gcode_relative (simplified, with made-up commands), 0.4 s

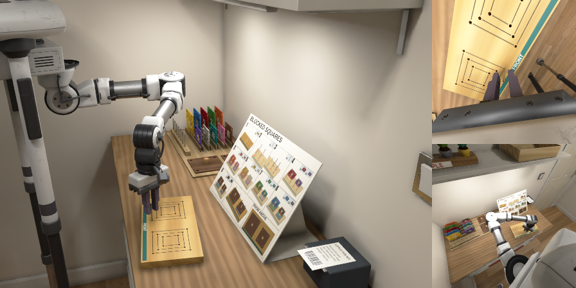R 362 -396 66, 0 0 -100, -96 -27 0, 18. Base. Camera -34 -1385 702, 49 78 -38, 85 -53 0

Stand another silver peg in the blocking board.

G91 G1 X1.3 Y1.6 Z38.2
